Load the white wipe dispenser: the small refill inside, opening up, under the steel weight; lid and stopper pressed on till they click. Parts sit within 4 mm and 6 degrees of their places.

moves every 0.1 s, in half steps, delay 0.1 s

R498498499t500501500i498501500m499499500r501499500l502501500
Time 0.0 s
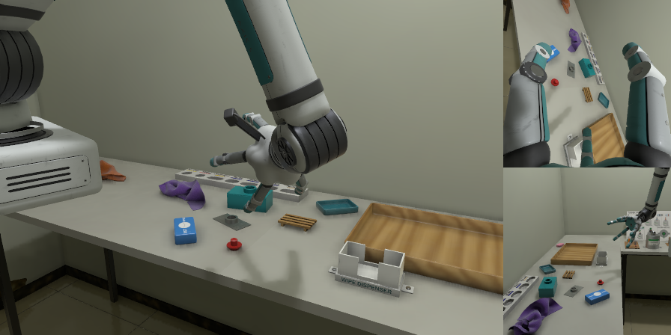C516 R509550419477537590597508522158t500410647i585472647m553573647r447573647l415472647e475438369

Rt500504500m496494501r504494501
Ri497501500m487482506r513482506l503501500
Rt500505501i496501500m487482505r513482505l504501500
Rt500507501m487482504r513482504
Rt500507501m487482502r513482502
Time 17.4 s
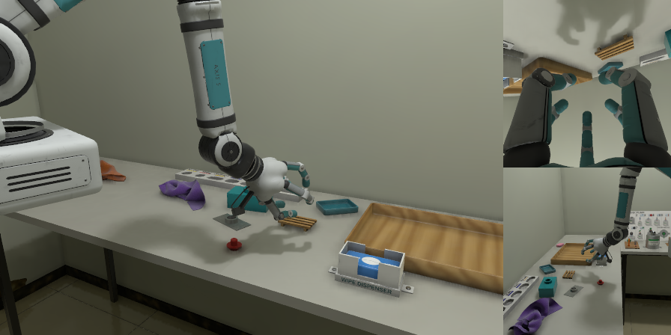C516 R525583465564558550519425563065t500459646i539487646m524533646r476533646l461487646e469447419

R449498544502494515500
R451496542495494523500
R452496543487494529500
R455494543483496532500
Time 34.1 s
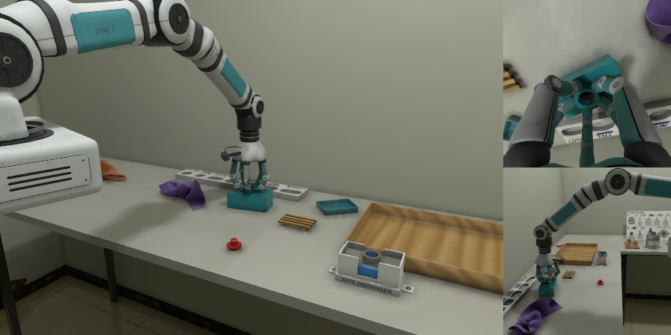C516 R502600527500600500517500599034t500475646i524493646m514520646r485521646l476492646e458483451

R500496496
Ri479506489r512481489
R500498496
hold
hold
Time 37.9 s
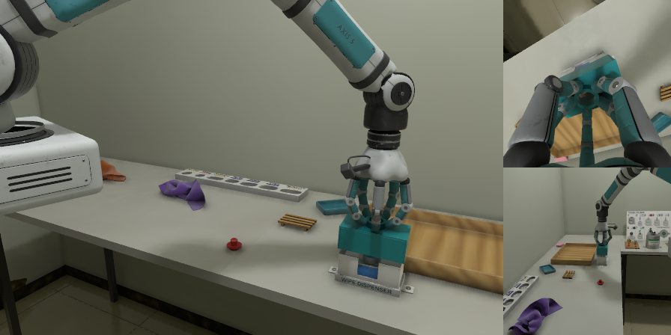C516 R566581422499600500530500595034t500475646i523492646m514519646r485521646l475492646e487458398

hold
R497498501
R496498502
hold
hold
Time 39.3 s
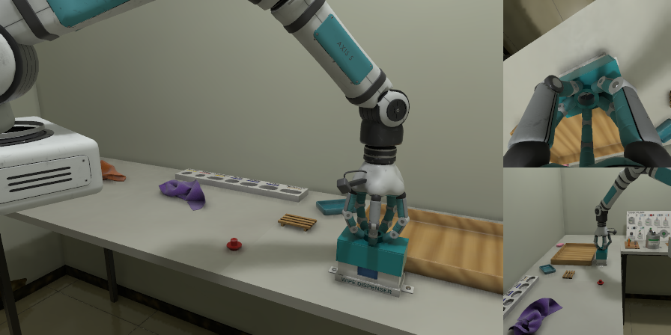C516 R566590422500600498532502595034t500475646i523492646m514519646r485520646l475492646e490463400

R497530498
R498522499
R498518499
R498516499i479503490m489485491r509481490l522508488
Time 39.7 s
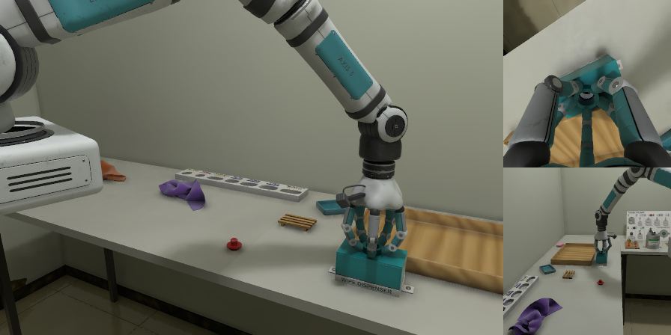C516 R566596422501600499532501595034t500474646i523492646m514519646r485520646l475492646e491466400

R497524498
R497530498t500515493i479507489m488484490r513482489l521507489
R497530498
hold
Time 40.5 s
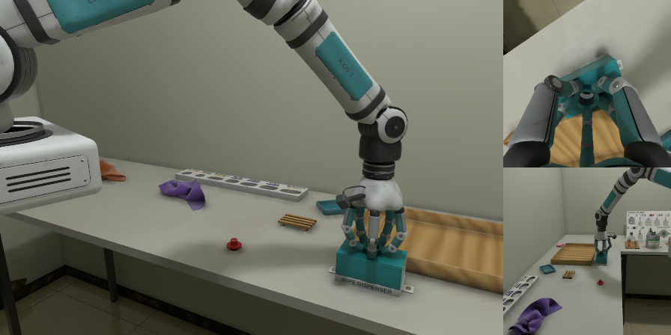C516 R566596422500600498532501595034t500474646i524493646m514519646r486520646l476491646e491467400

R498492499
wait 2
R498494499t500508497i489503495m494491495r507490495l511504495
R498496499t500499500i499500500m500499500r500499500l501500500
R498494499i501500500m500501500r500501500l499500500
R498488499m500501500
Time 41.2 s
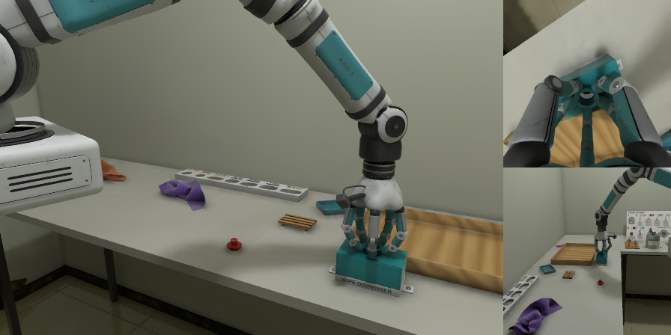C516 R566595422500600498532501595037t500473647i525492647m515520647r485521647l475491647e491466400

R496478500t500500499i500500499m500500499r500500499l500500499
R493464500501500498500t500499499i500500499m500500499r499500499l499500499
R483452504503500495500t500497500i504498500m502503500r497503500l497499500
R475446510505500491500m503504500
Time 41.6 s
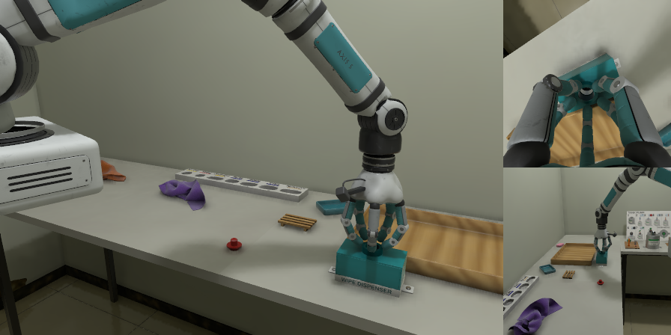C516 R564588423502600500532500595039t500472646i526492646m516521646r484522646l473491646e488460400

R461452518509500482500t500498500
R450466521512500472500
R444480522514500466500t500499500l499500500
R445490520514500466500
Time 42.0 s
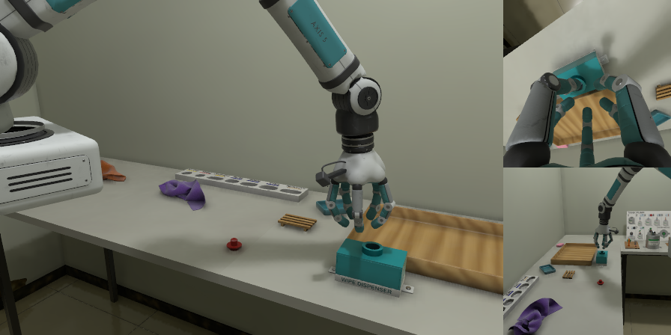C516 R555581427521597508531486594045t500470646i529491647m518525646r482525647l471490646e477444399

R445496520515500467500
R448500520515500467500
R449500518517500468500
R449500522519498469500
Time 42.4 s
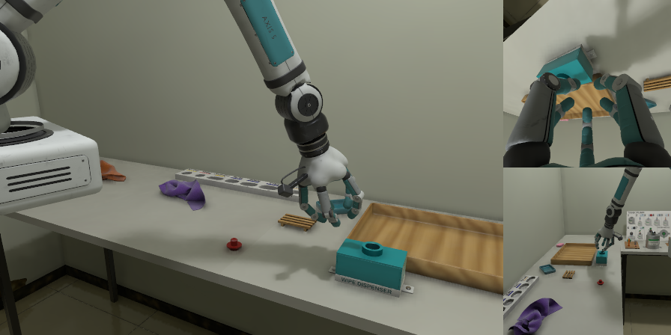C516 R546580432541589517526470592046t500469646i529491647m518525646r482525647l471490646e469437400

R448500524520498468500
R447500521522498469500
R445500520520498475500
R444500522519498481500
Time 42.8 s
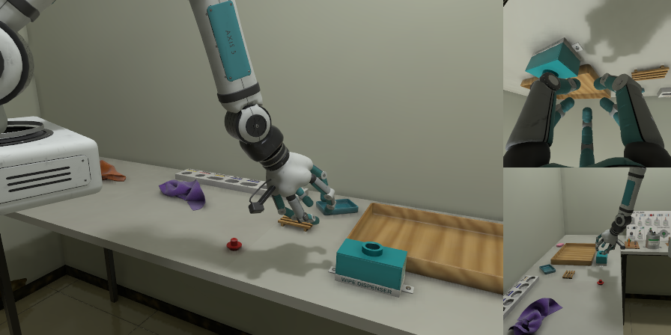C516 R535580437560574530516452586046t500469646i529491647m518525646r482525647l471490646e468438404

R446500523515496488500
R446500523511496497500
R445498525505496510500
R447496526500496519500
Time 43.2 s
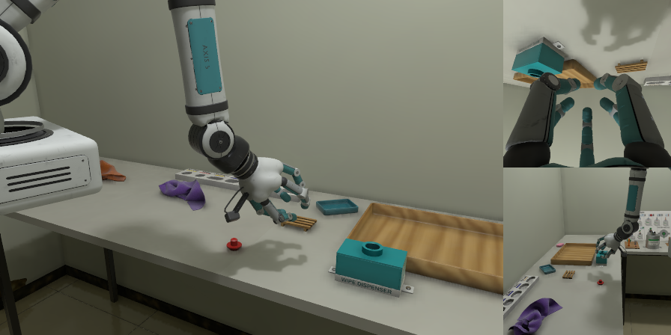C516 R523580443563568538511443582046t500469646i529490647m518525646r482525647l471490646e465438408

R449496525493496526500
R452496525487496532500
R453496523485498533500
R453498523485498533500
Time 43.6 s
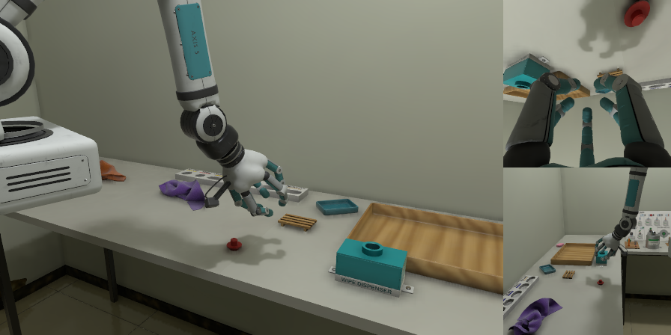C516 R511580449547581535520452585046t500469646i529490647m518525646r482525647l471490646e456432409

R452500525482498533500
R455502524480498532500
R457510521479500530500
R460522520478500529500
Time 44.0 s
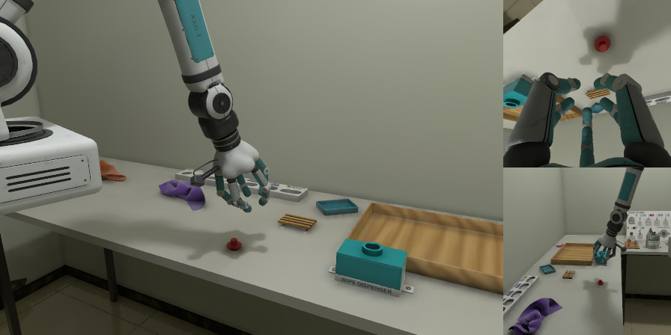C516 R500582454523595521530473592046t500469646i529490647m518525646r482525647l471490646e452431411

R464534520477498530500
R472544516478500529500
R483552508482500522500
R491556504486500515500
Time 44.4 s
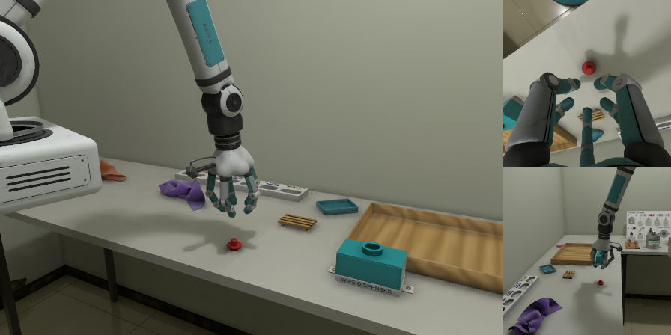C516 R493590457505600506533493594046t500469646i529490647m518525646r482525647l471490646e457439420

R496546500492500509500
R499532497
R500516496500500500500
hold
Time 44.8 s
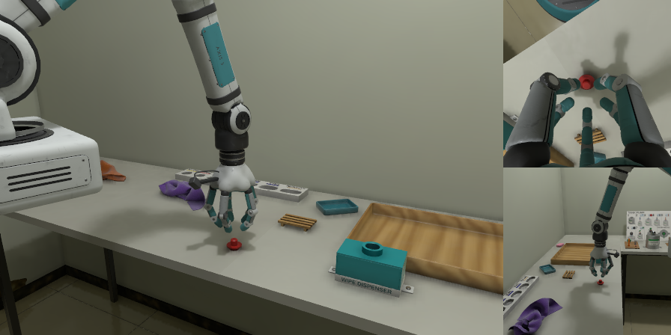C516 R492599457500600500533500594046t500469646i529490647m518525646r482525647l471490646e461445425

hold
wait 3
R502498497
hold
hold
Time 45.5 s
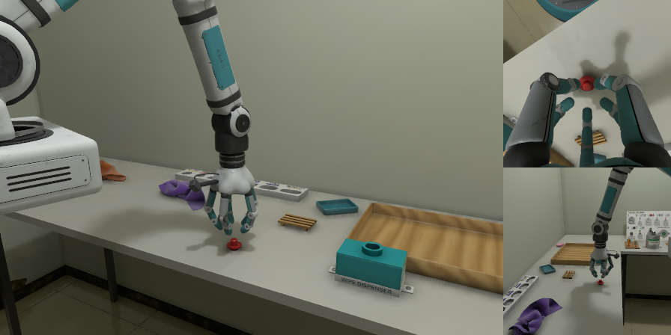C516 R493599457500600500533500594046t500469646i529490647m518525646r482525647l471490646e461445425

hold
R499512497t500503500i496501500m499498500r502497500l503501500
R499526497t500504500i495502500m498497500r503496500l504502500
R499534497t500504500m498497501r503496500l504502500
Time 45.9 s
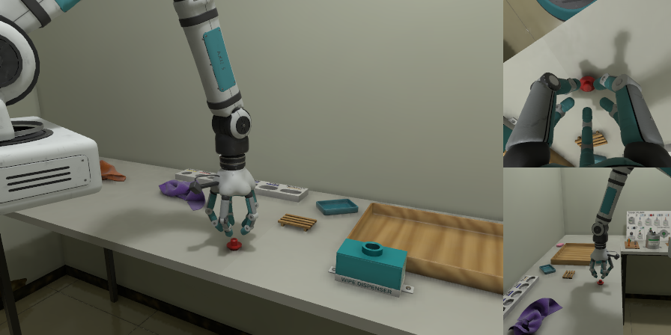C516 R493602457500600500533500594042t500472646i527491647m517523646r483523647l472491647e463447426

R499534497t500504500i495502500m498497500r503495500l505502500
R499530497t500504500i495502500m497497500r503495500l505501500
R499520497t500504500i495501500m497496500r503495500l505501500
R499510497t500504500i495502500r503495500l505501500
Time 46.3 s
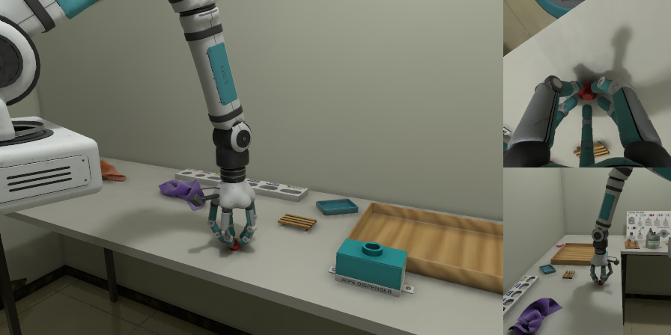C516 R493609457500600500533500594032t500476646i522493647m515520646r487518647l478493647e465452429

Rt500504500i494502500m497496500r503495500l505502500
Rt500504500i495502500m497496500r504495500l505502500
Rt500504500i499500499m497496500r501499499l505502500
Rt500504500m497496500r501500499l505502500
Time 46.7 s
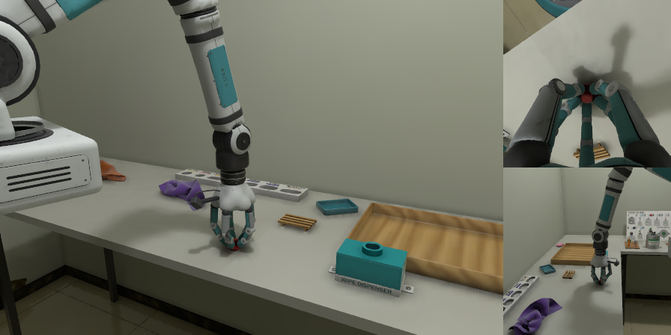C516 R493609457500600500533500594023t500481646i519494648m512516647r488515648l483495647e465453429

Rt500504501m497496500l505502500
Rt500504500m497496500l506502500
Rt500505500m497495500l506502500
Rt500503498i496501498m496495497r503496498l505502497
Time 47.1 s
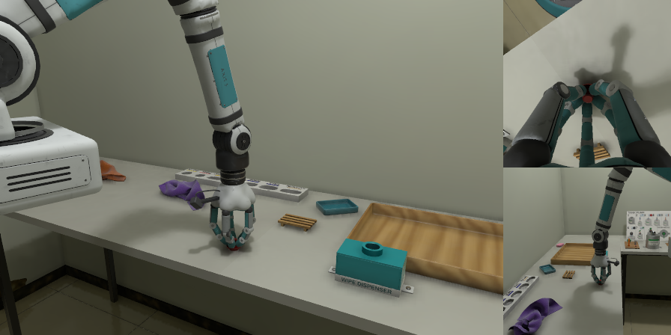C516 R493609457500600500533500594018t500485647i518494646m510513648r489515647l487496648e465453429

Rt500509495i488504494m491488491r508489493l512504491
Rt500514491i481506489m487482485r512484488l519506485
Rt500514491i482506489m486481484r510486489l521506485
R499494497r509487491
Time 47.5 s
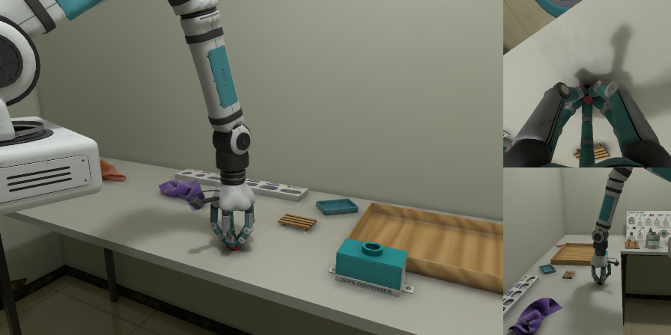C516 R493610457500600500533500594012t500486646i515495645m509512647r492511644l488497646e465453429

R499482497i484506490m487483486l520505487
R501466498
R501446498m488482486r509488491
R501430498
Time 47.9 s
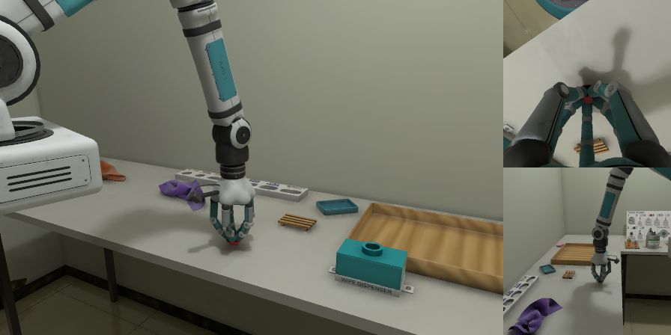C516 R493603457500600500533500594012t500486646i515495645m509512646r492511644l488497646e463447426

R506418494
R518416490
R545432476
R572456462
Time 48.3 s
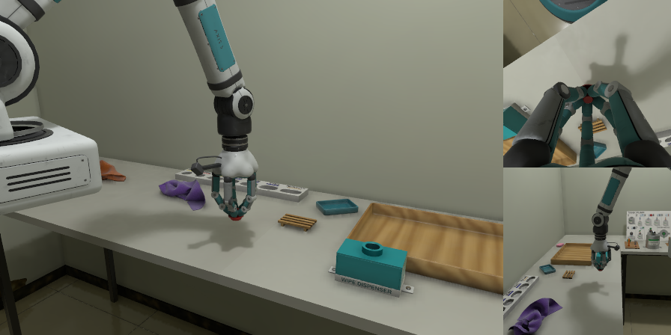C516 R497586455500600501533499594012t500486646i515495645m509512647r492511644l488497646e458437417

R591478455
R598492452
R599500450
R599500450
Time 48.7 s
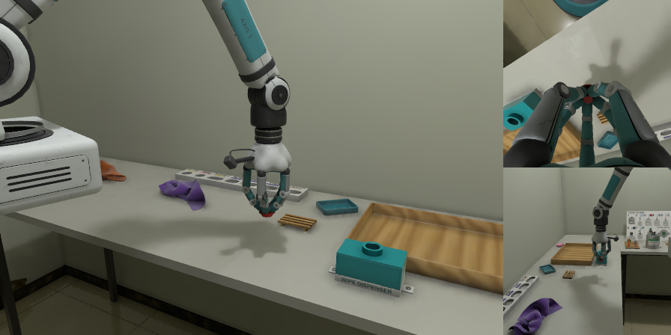C516 R518584445499600501533500594012t500486646i515495645m509512647r492511644l488497646e467440411

R599498450
R599498450
R597498449
R596498451
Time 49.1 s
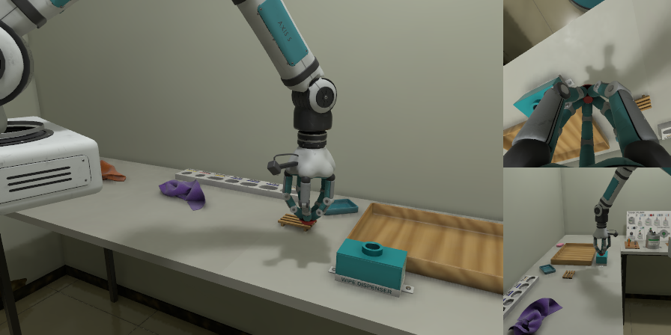C516 R543583433499600500533500594012t500486646i515495645m509512647r492511644l488497646e477447405

R595498453i484507490m487481485
R591500455
R579502459
R562504468
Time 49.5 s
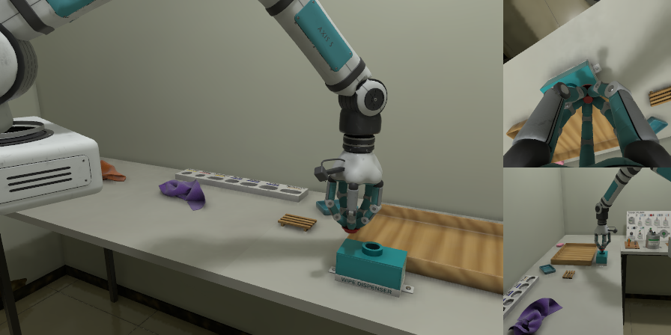C516 R560584425499600500533500594012t500486646i515495645m509512646r492511644l488497646e486456400

R541510478
R523514489
R508510495
R501502498
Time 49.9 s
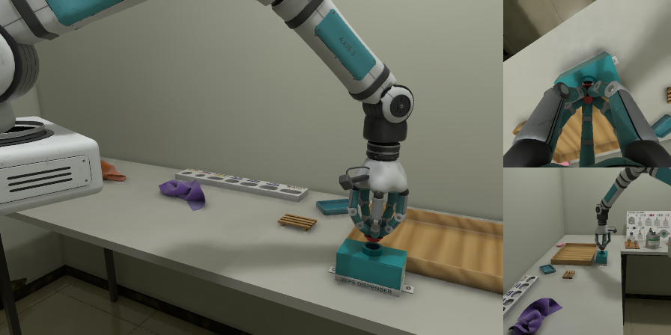C516 R567587422500600500533500594012t500486646i515495645m509512646r492511644l488497646e489461399

R498498499r508488492l519504487
hold
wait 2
R497498501
R494498501
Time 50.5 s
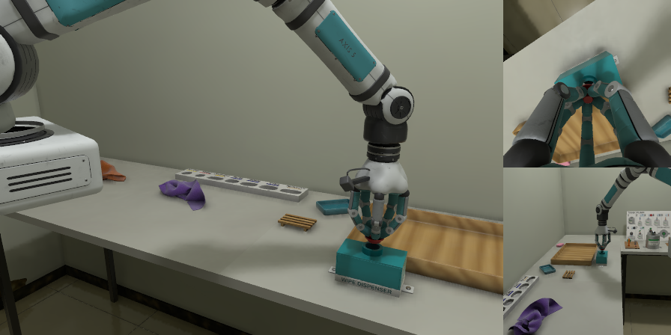C516 R566587422500600500533500594012t500486646i515495645m509512646r492511644l488496646e489461399

hold
hold
hold
R500506500
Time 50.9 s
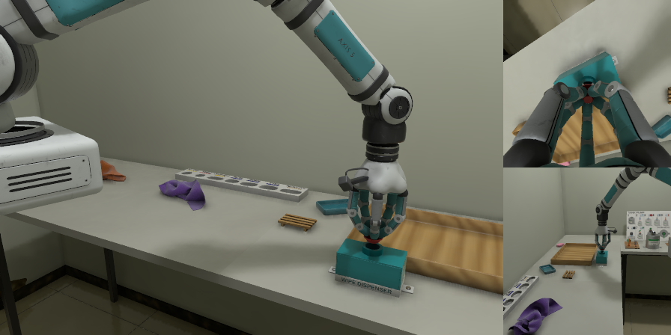C516 R566587422500600500533500594012t500486646i515495645m509512646r492511644l488496646e489461399

R500514500
R498516499
R498516499
R498516499
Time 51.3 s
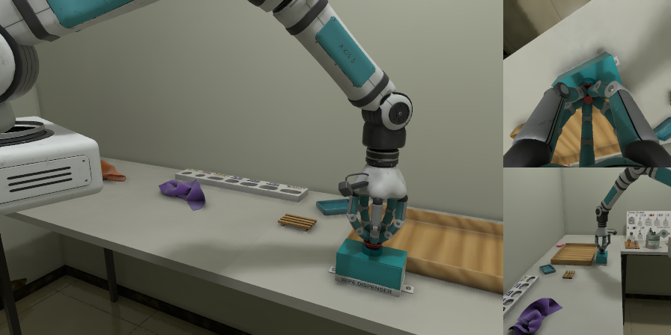C516 R566590422500600500533500594012t500486646i515495645m509512646r492511644l488496646e490463399

R498516499
R498514499
R498520499
R498526499
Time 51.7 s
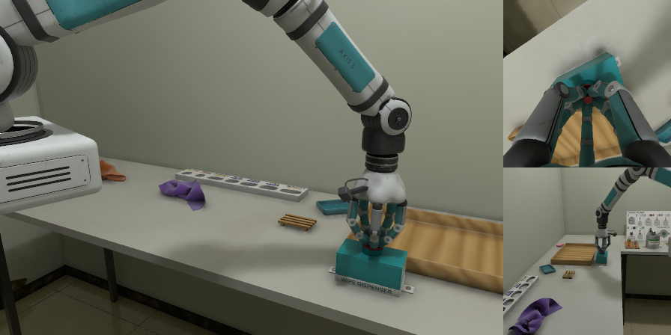C516 R566592422500600500533499594012t500486646i515495645m509512646r492510644l489496646e491465399

R498530499i483506490m487483487r510487490l519506487
hold
hold
R498518499
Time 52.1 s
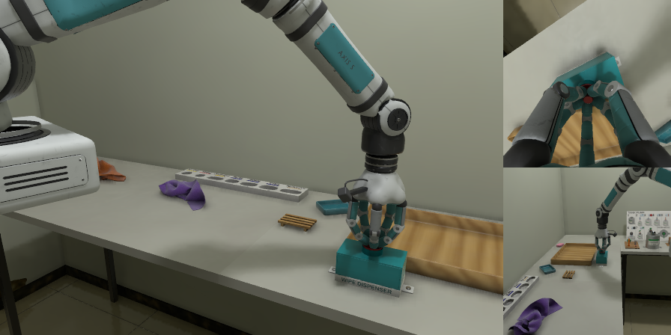C516 R566592422500600500533499594012t500486645i515494645m509512646r493510644l489496646e491465399

R498506499
R498500499
R499494497
hold
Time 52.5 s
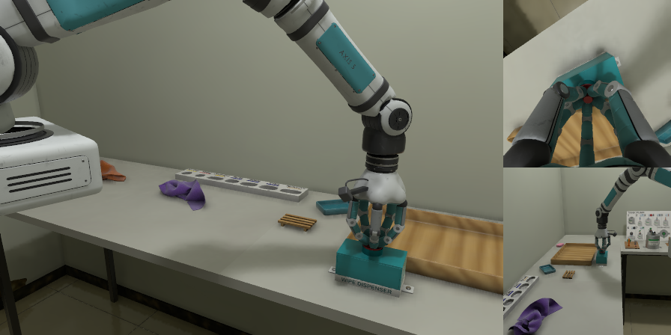C516 R566592422499600500533500594012t500486646i515494645m509512646r493510644l488496646e491465399

R498494499
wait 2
R498496499t500507496i491503495m493491494r505493495l510503494
Rt500499500i499500500m500499500r500499500l501500500
R498494499i501500500m500501500r500501500l499500500
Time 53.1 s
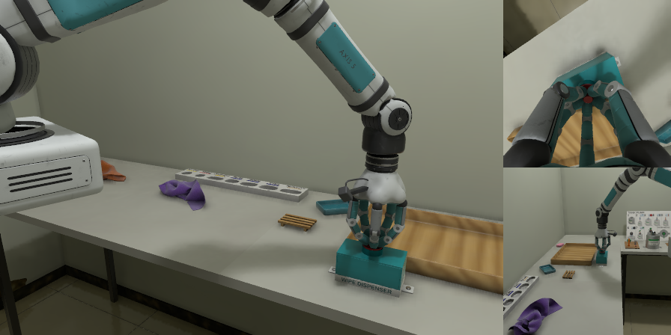C516 R566592422500600500533500594013t500486646i515494645m509512646r492510644l488496646e491464399

R498490499m500501500r500501500
R498478499t500500499i500500499m500500499r500501499l500500499
R498464499501500498500t500499499i501500499m501500499l499500499
R497452498501500494500t500495500i505499500m503504499r497504500l495498500
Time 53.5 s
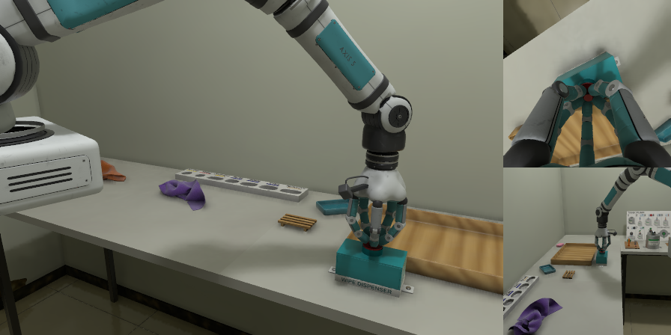C516 R566588422500600500533500594015t500484645i516494645m510514647r492512644l487496646e489461399

R495448497503500488500t500491501i510497501m505507500r494508501l489496500
R496452500507500476500t500488501i513496502m507510501r491511502l486495501
R496460500510500469500t500487501i514496502m508510501r491512502l486495501
R495462497509500466500t500487501i513496501m508511501r491512502l486496501
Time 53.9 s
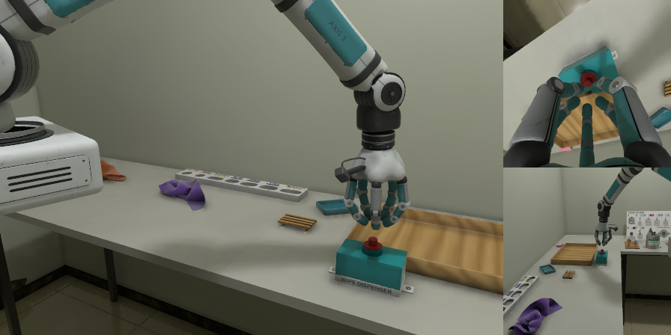C516 R566578422513599504532491594035t500474646i526491646m515521646r485520645l477492646e482449397

R495464497510500464500t500488500i513496500m507510500r492512501l487496500
R494464499510500464500t500488500i512496500m507510500r492511500l488496500
R495464497510500464500t500490500i510497500m506509500r494509500l490497500
R497466498510500464500i505498500r496505500l493498500
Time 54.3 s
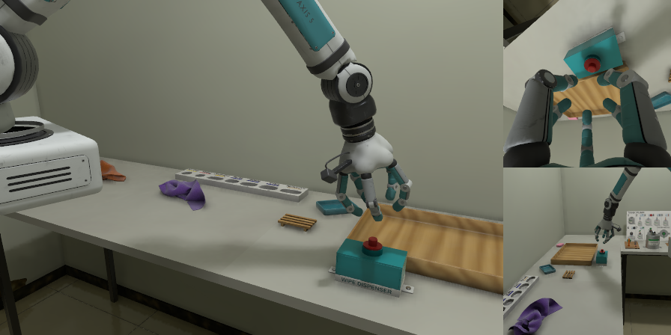C516 R566570422539591512528476593065t500459647i541487647m523532647r476533647l462488646e473439394

R497466498510500464500i502500500
R495466497510500464500i499500500
R495466497511500462500
R497464498511500462500
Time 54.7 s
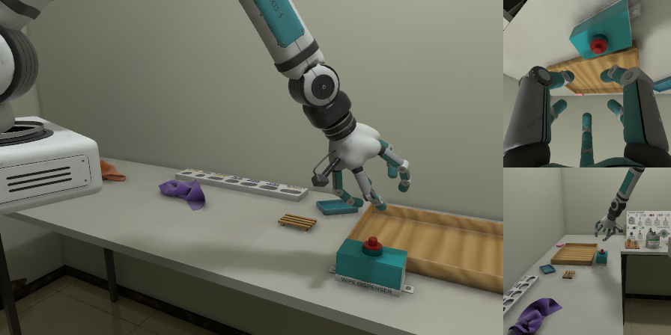C516 R566563422562576519519462591075t500454647i544486647m527537647r473536647l457486647e467434392

R497466498509500466500
R498466499507500474500
R498470499505500484500
R499480497502500492500
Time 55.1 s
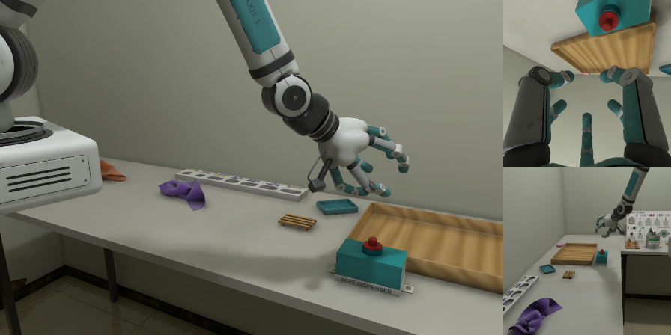C516 R566554422578558523509453588075t500454647i543486647m527537647r473536647l457486647e465432392

hold
hold
hold
hold
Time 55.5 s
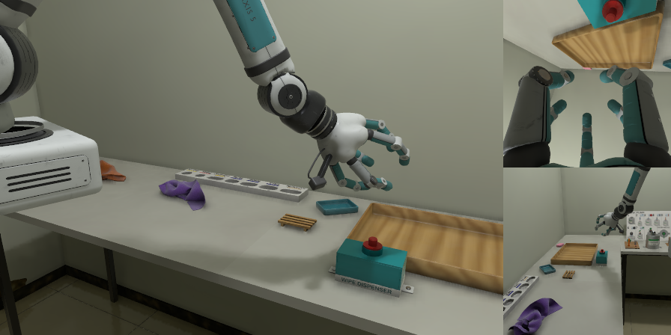C516 R566554422579557523509453588075t500454647i543486647m527537647r473536647l457486647e465432392

hold
hold
hold
hold
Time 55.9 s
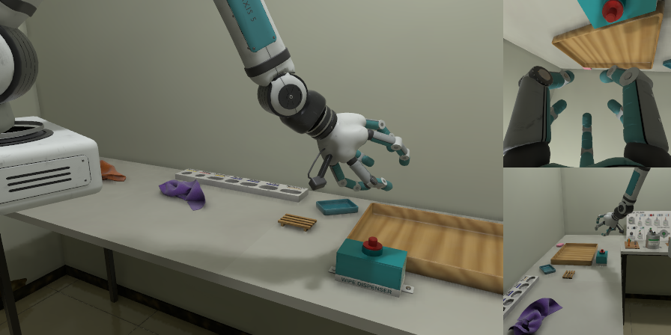C516 R566554422578557523509453588075t500454647i543486647m527537647r473536647l457486647e465432392

hold
hold
hold
hold
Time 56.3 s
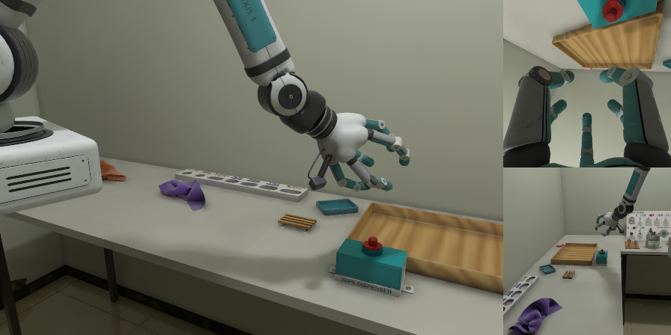C516 R566554422578557523509453588075t500454647i543486647m527537647r473536647l457486647e465432392

done
